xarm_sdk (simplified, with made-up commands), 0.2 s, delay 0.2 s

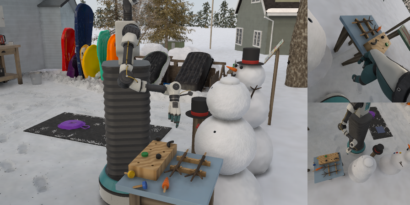R 268 -499 821, -2 14 -99, -7 -99 -14, 26, tips 15 18 124, 15 75 125, 6 43 74, -10 40 66, -21 39 59. Base. Camera -36 -2144 1451, 9 95 -28, 100 -10 0
arm.set_servo_cartesian([268.2, -499.1, 821.0, -171.9, 1.9, -3.8])
arm.set_gripper_position(229)
arm.move_thumb(15.1, 18.3, 124.4)
arm.move_index(15.2, 75.3, 125.4)
arm.move_middle(6.2, 43.1, 73.8)
arm.move_ring(-9.8, 40.1, 66.3)
arm.move_little(-21.4, 38.8, 59.3)
base.move(0.0, 0.0, 0.0)

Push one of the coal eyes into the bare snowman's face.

arm.set_servo_cartesian([232.4, -533.2, 829.6, -178.8, 10.4, 10.6])
arm.set_gripper_position(232)
arm.move_thumb(15.3, 18.0, 124.5)
arm.move_index(15.2, 75.5, 125.4)
arm.move_middle(6.2, 43.2, 73.6)
arm.move_ring(-9.9, 40.2, 66.5)
arm.move_little(-20.9, 38.8, 58.7)
base.move(0.0, 0.1, 0.0)
